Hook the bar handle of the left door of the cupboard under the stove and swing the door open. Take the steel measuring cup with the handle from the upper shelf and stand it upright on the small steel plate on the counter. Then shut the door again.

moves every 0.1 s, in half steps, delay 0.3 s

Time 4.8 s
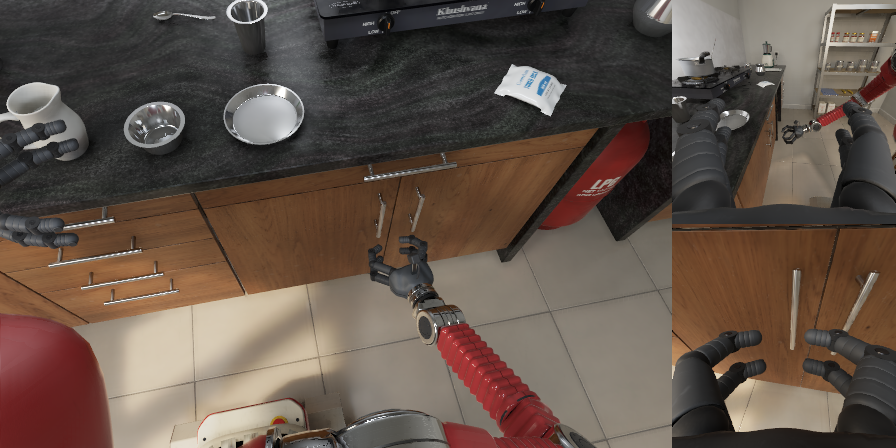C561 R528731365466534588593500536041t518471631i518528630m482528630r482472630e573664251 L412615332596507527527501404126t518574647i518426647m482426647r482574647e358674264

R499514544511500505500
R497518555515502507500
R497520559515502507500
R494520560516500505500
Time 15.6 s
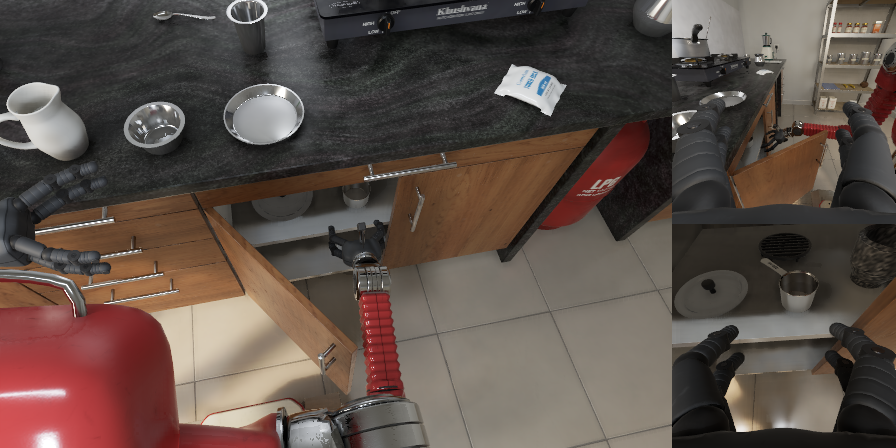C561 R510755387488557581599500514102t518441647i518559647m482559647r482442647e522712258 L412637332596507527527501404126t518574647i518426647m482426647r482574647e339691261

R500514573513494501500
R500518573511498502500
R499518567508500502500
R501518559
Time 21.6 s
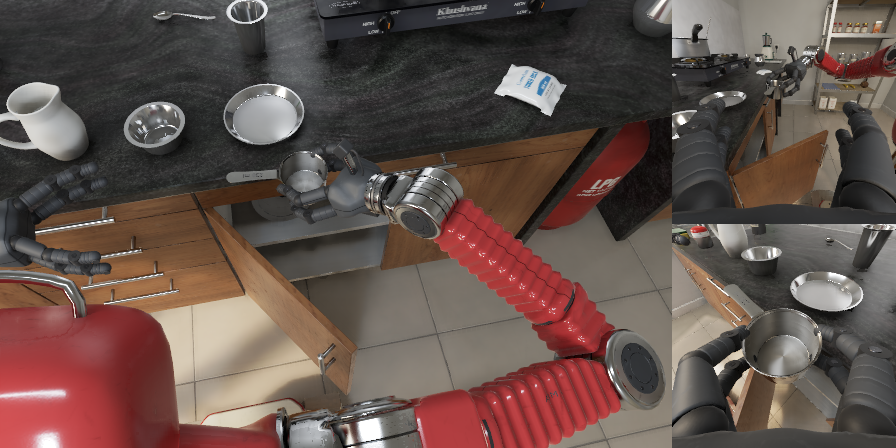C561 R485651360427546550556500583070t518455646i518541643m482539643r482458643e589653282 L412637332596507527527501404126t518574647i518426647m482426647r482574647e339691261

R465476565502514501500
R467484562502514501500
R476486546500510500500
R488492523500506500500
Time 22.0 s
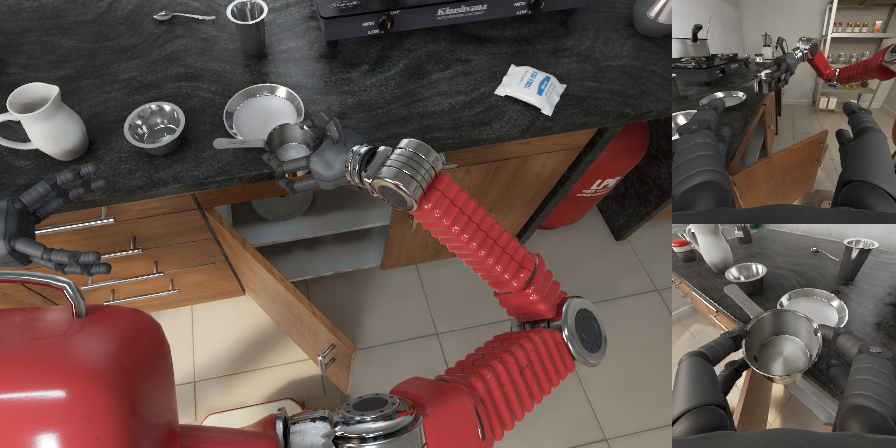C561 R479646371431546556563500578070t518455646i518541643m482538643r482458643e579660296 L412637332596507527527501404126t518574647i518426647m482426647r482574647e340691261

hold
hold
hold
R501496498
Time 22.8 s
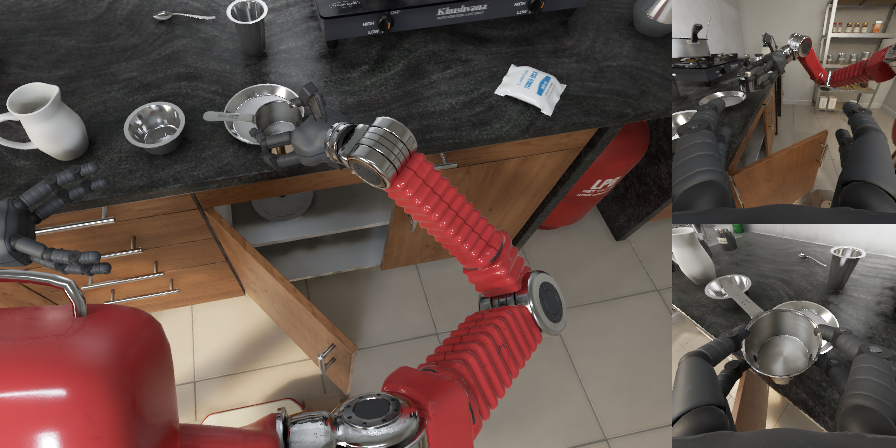C561 R475644380434546560567500574070t518455646i518541643m482539643r482458643e569664307 L412637332596507527527501404126t518574647i518426647m482426647r482574647e339691261

hold
R494496510500504500500
R483494527498506499500
R471494548497510498500
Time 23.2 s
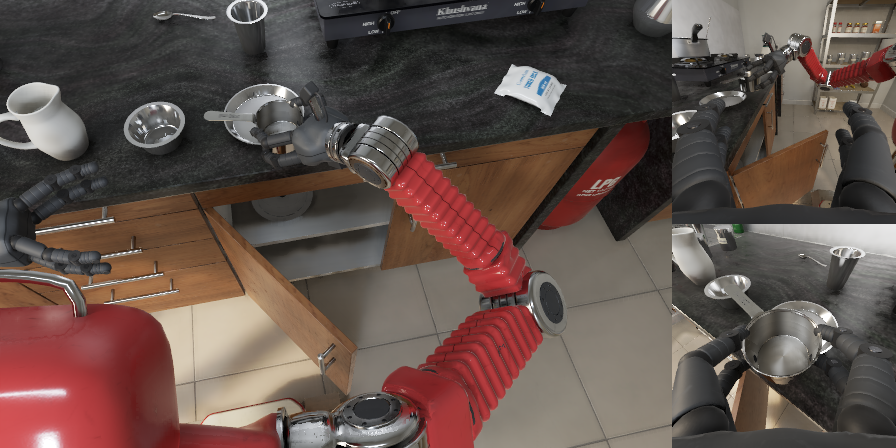C561 R475644380434546560567500574070t518455646i518541643m482539643r482458643e570664307 L412637332596507527527501404126t518574647i518426647m482426647r482574647e339691261

R463496564496514495500
R457502574496516495500
R457508574496516495500
R471528550497512498500i500479495m500484498r500523494
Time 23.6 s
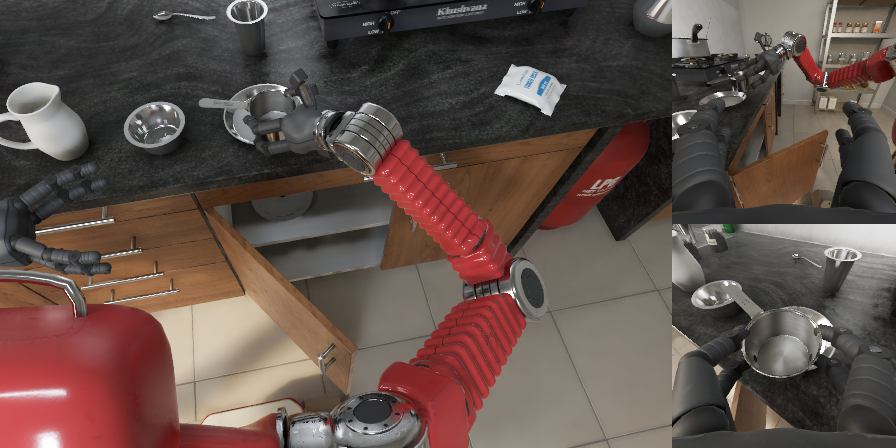C561 R471644388438548563571500570070t518455646i518541643m482539643r482458643e564664313 L412637332596507527527501404126t518574647i518426647m482426647r482574647e340691261

R487544525
R497546505
R500534500
R501514498
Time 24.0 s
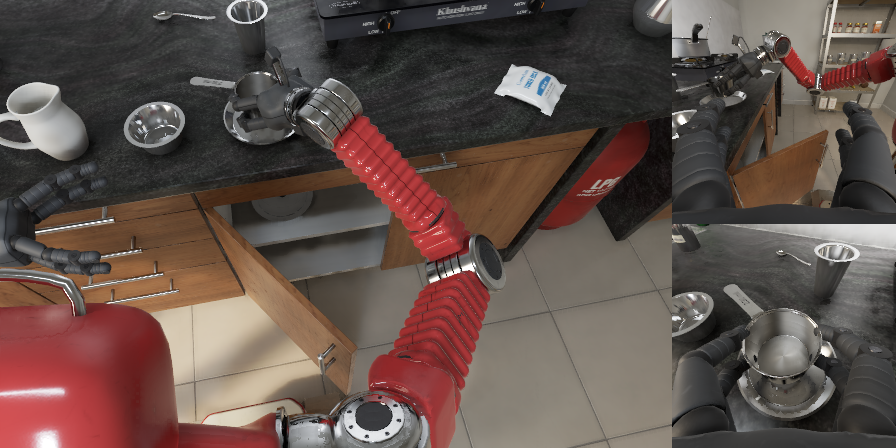C561 R463649401446551566578500563070t518455646i518541643m482539643r482458643e550665323 L412637332596507527527501404126t518574647i518426647m482426647r482574647e339691261

hold
hold
Rt500505500i500489498m500491499r500511498
Rt500499500i500499500m500499500r500500501
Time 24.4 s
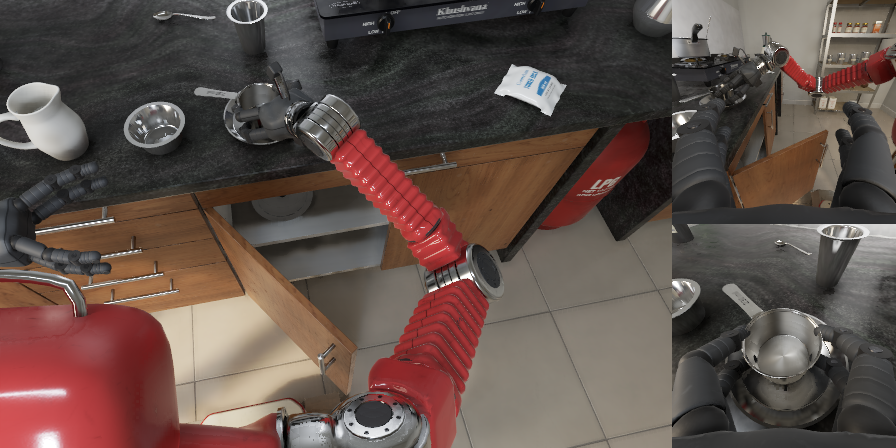C561 R463655401446551567578500563070t518455647i518541643m482539643r482458643e550669320 L412637332596507527527501404126t518574647i518426647m482426647r482574647e339691261

Ri500500501m500500501r500500501
Ri500501502m500501502r500500502
Rt500499500i500500503m500501503r500500502
Ri500501503m500501503r500499503
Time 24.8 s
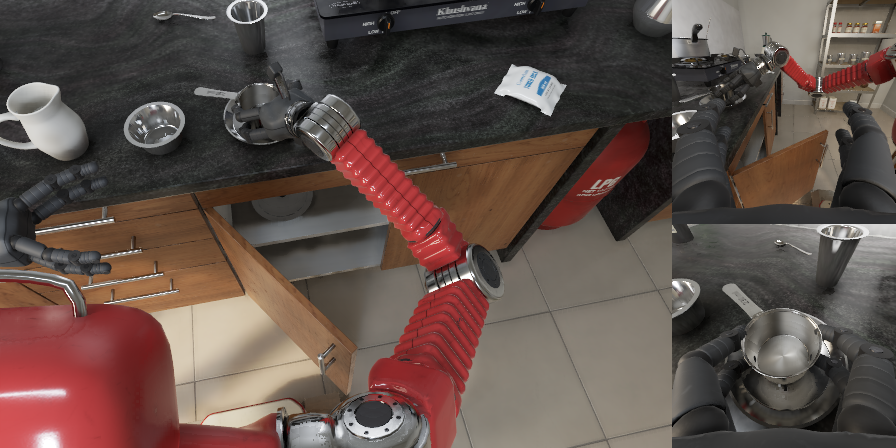C561 R463655401446551567578500563072t518454647i518542643m482540643r482456643e550669320 L412637332596507527527501404126t518574647i518426647m482426647r482574647e339691261

Rt500495500i500504502m500504502r500495503
Rt500492500i500509501m500510501r500491502
Ri500509500m500511500r500492500
Rt500497500
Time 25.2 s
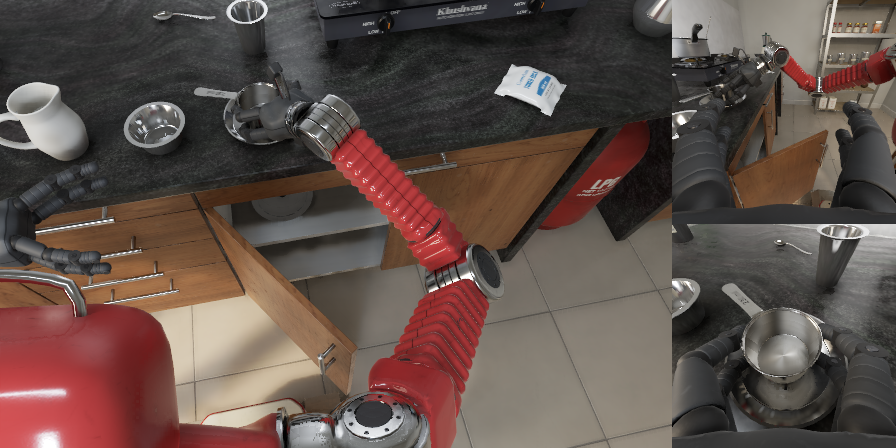C561 R463655401446551567578500563075t518453647i518544647m482542647r482455646e550669320 L412637332596507527527501404126t518574647i518426647m482426647r482574647e339691261

hold
hold
hold
hold
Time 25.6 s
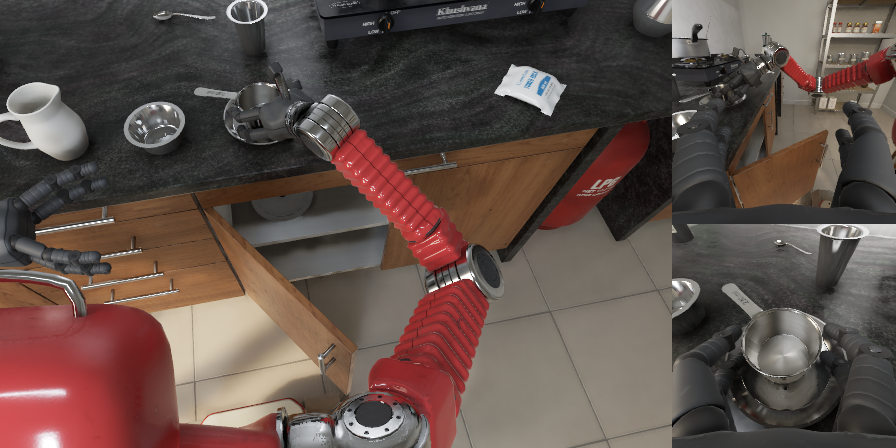C561 R463655401446551567578500563092t518445647i518553647m482553647r482446647e550669320 L412637332596507527527501404126t518574647i518426647m482426647r482574647e339691261

R503492495
R508484486
R519472477e524484496
R525460466
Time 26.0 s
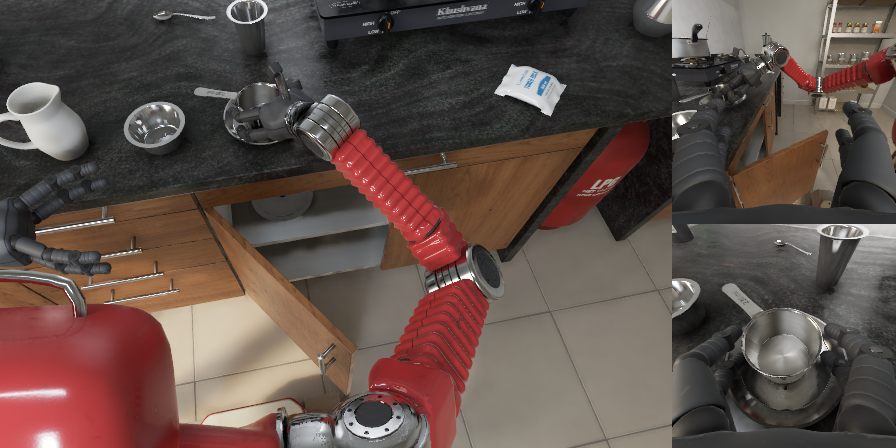C561 R463655401446551567578500563092t518446647i518553647m482553647r482446646e550669320 L412637332596507527527501404126t518574647i518426647m482426647r482574647e339691261

R530452462
R530446460
R526452465
R520462475
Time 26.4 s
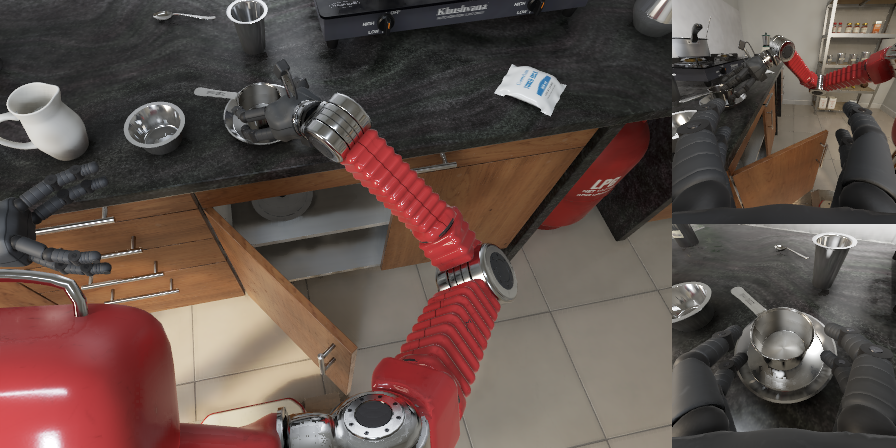C561 R467649396446551567578500563092t518446647i518553647m482553647r482446646e554666319 L412637332596507527527501404126t518574647i518426647m482426647r482574647e339691261

R512476484
hold
R502494497
hold
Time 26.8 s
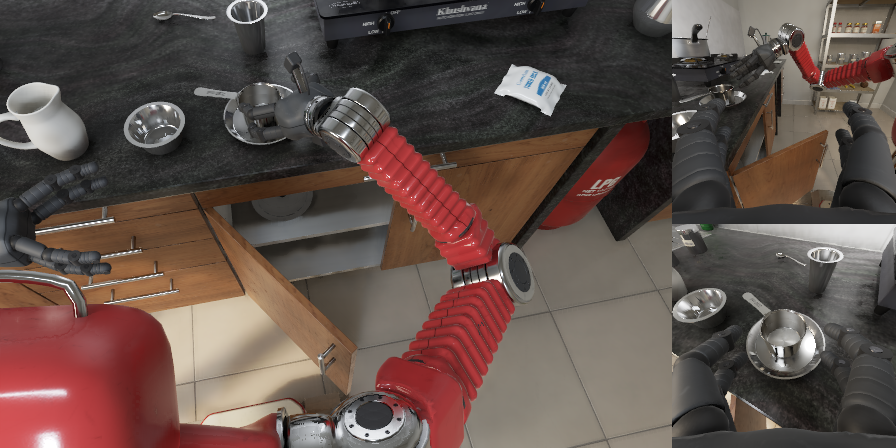C561 R472640390446551567578500563092t518446647i518553647m482553647r482446646e559662318 L412637332596507527527501404126t518574647i518426647m482426647r482574647e339691261

hold
R491498485499496497500t500498500i500503500m500503500r500498500
R479500469498492496500t500494500i500507500m500507500r500494500
R466504449493486496500t500491500i500510500m500510500r500491500
R455508432491482495500t500490500i500511500m500511500r500489500
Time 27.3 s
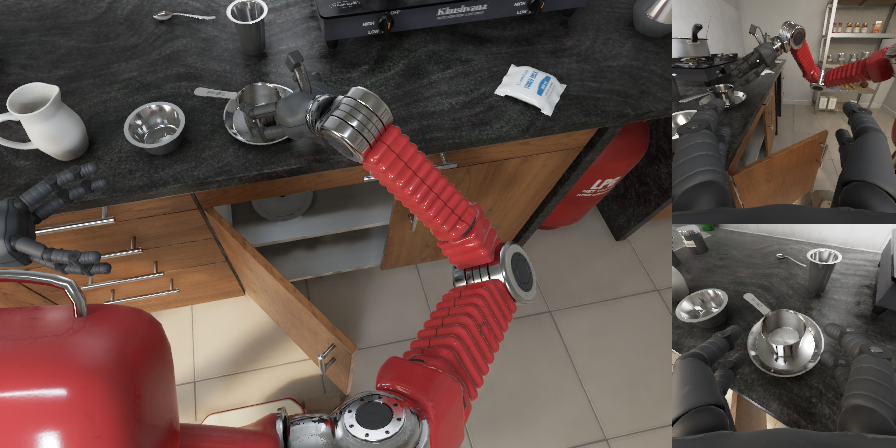C561 R473640390446551567578500563092t518446647i518553647m482553647r482446646e560661318 L412637332596507527527501404126t518574647i518426647m482426647r482574647e339691261

R446510420491480492500t500491500i500508500m500508500r500491500
R441512412491478492500t500495500r500495500
R441516409490476494500
R441522409488476493500
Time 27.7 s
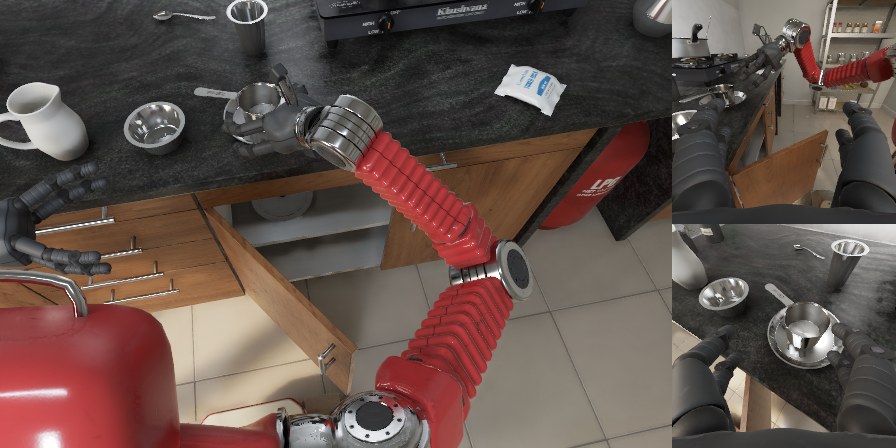C561 R466641380442555560572501570111t518436647i518563647m482563647r482437647e558661320 L412637332596507527527501404126t518574647i518426647m482426647r482574647e339691261

R440528414488476493500t500501500
R436534416487476494500e463510515
R438542422487478494500
R438550429489482495500
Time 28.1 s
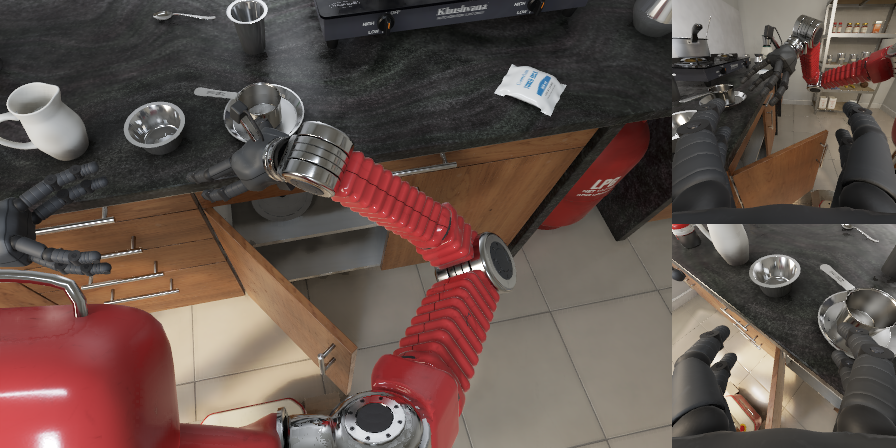C561 R454646361437562546560502580121t518431647i518568647m482568647r482432647e552662323 L412637332596507527527501404126t518574647i518426647m482426647r482574647e339691261

R439566439490486496500
R442578453491490499500
R451586465496496502500
R458596477501502506500
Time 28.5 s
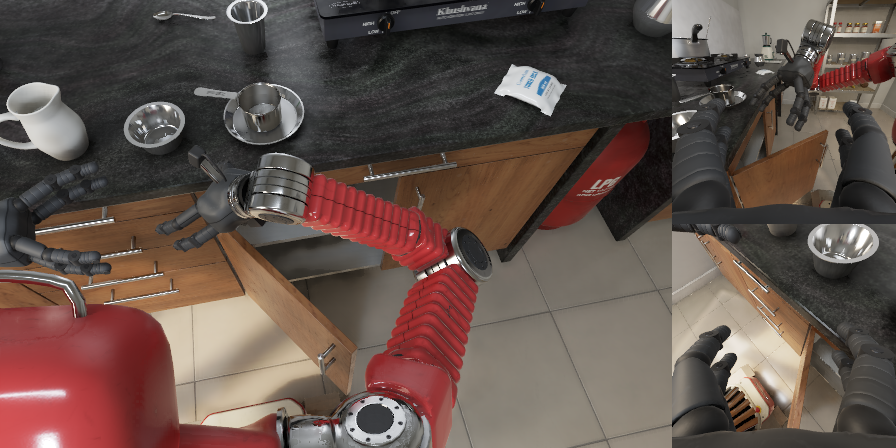C561 R441655345433568530547507588120t518432647i518568647m482568647r482432647e544666325 L412637332596507527527501404126t518574647i518426647m482426647r482574647e340691261

R470602484509510508500
R481606486513514510500
R494606482515520514500e530570401
R507606476518524516500e540566381
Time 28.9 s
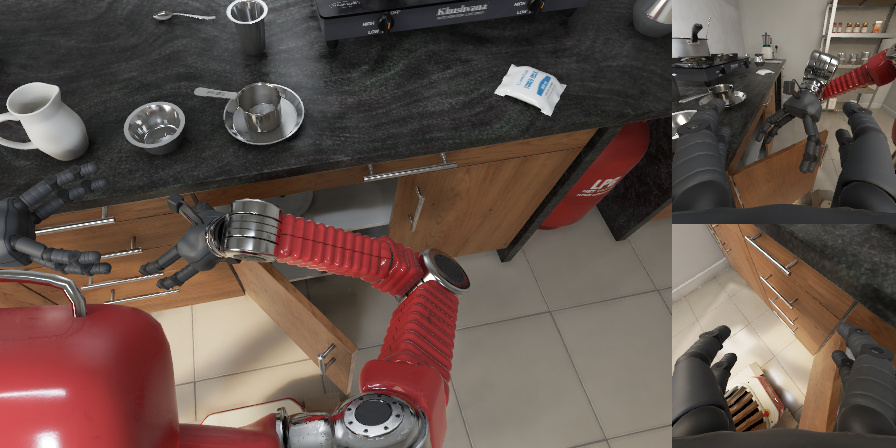C561 R430673337432568526544510589120t518432647i518568647m482568647r482432647e538678319 L412637332596507527527501404126t518574647i518426647m482426647r482574647e339691261

R525596466521528515500e546560364
R538584458522528514500e546548350
R550570453522528514500e547530343
R558558448520528513500e546514341
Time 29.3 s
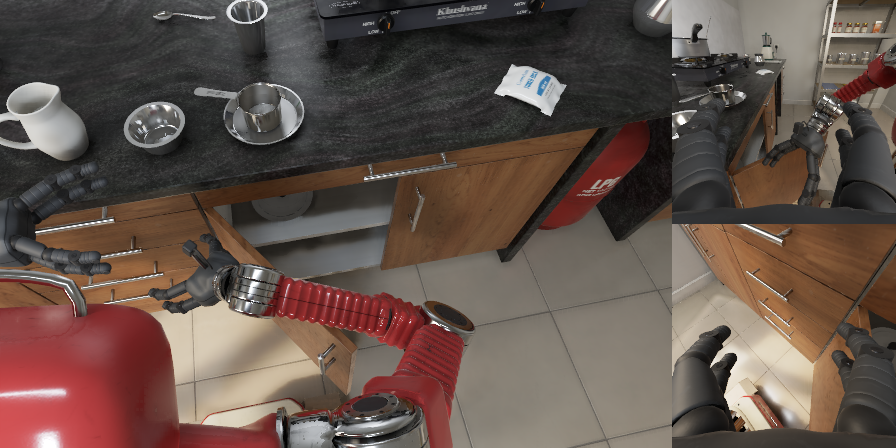C561 R428696334431559542555506583120t518432647i518568647m482568647r482432647e544693299 L412637332596507527527501404126t518574647i518426647m482426647r482574647e339691261

R566548447520528513500e544498341
R571542450519526512500
R558530463516520508500
R545522473511514505500
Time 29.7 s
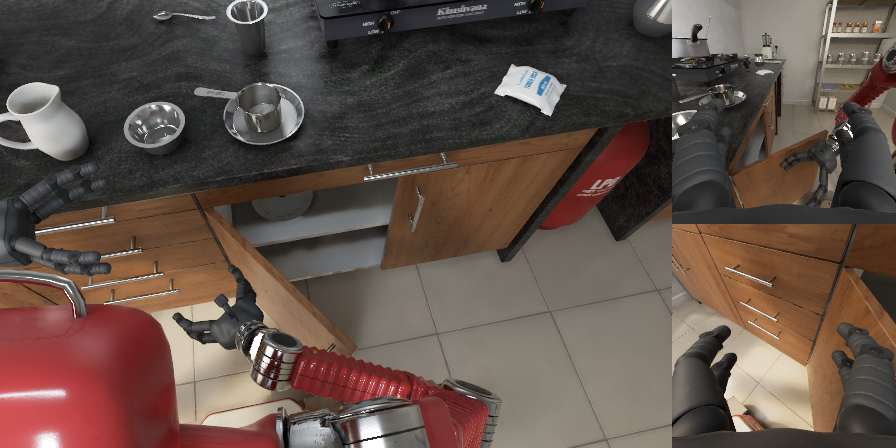C561 R437711325436545562570501571120t518432647i518568647m482568647r482432647e553700268 L412637332596507527527501404126t518574647i518426647m482426647r482574647e340691261

R524508487506508501500
R510502495502504501500
R503498499502502501500
hold
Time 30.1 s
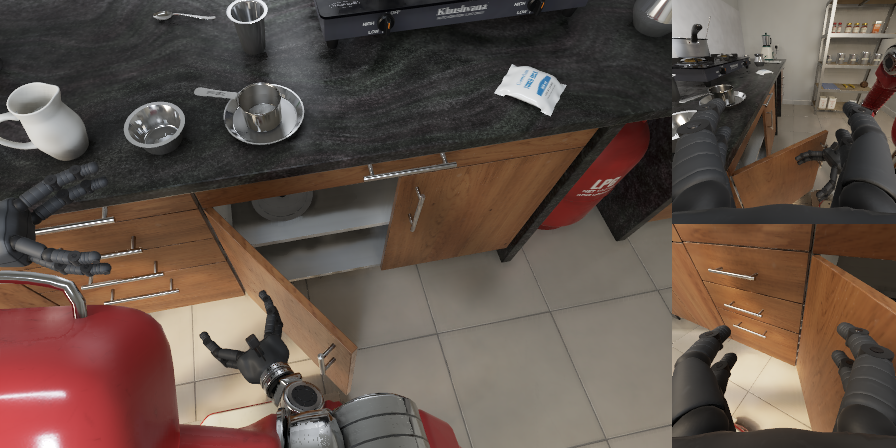C561 R450718317443534575580499561120t518432647i518568647m482568647r482432647e560696243 L412637332596507527527501404126t518574647i518426647m482426647r482574647e340691261

hold
hold
R498496499
R503496502
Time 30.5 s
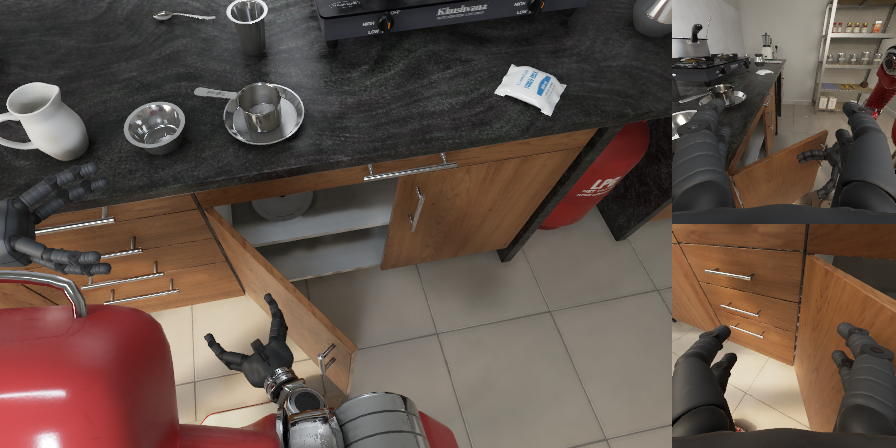C561 R451719317445532577581498559120t518432647i518568647m482568647r482432647e560695240 L412637332596507527527501404126t518574647i518426647m482426647r482574647e340691261

R516498508
R533498518
R545498530498500499500e543474533
R553498547497498498500
R559496564494496494500
